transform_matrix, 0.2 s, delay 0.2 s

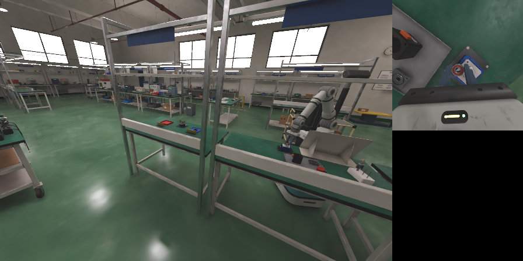R 256 -467 908, 10 -21 -97, -92 -40 0, 31. Base. Camera 1557 -1317 1492, -93 -8 -37, -10 99 3
matrix: 0.385 -0.918 0.096 0.256 -0.892 -0.397 -0.214 -0.467 0.234 -0.003 -0.972 0.908; gripper: 0.031
base: 0.000 0.000 0.000

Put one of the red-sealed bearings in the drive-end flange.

matrix: 0.334 -0.939 0.083 0.220 -0.913 -0.344 -0.218 -0.456 0.233 -0.003 -0.972 0.897; gripper: 0.000
